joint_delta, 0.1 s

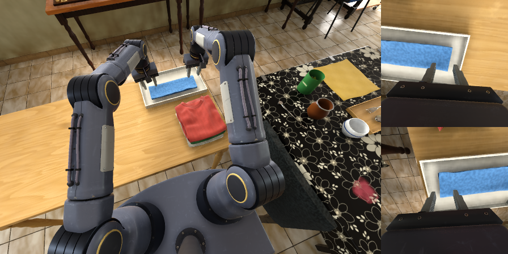R joints -1 61 -18 53 1 59 -9, 663 -259 80, 10 8 -99, -2 100 8, 43. L joints -23 76 -10 39 -8 65 24, 659 -28 80, 10 -7 -99, -1 100 -7, 43. Torso joints 511. Base. Camera 36 -23 726, 45 -16 -88, -33 -94 0

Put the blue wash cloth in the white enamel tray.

R493492497506496500504500 L495492497505498501503500 B500500500
